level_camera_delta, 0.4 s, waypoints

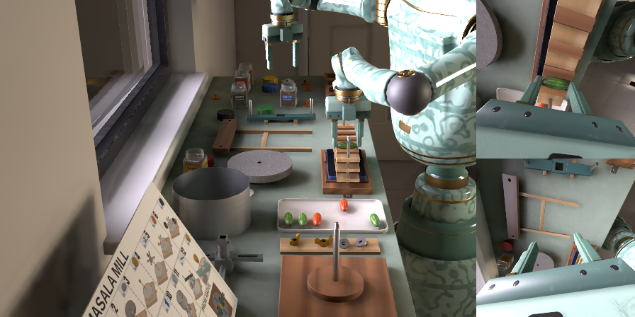R 115 524 1908, 0 100 -1, 96 0 29, 71. L 263 652 1582, 1 100 1, 100 -1 -7, 52. Base. Camera 774, -2 40 92, 100 4 0

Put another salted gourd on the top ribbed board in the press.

R500500500 L501502501501500501510 B500500500
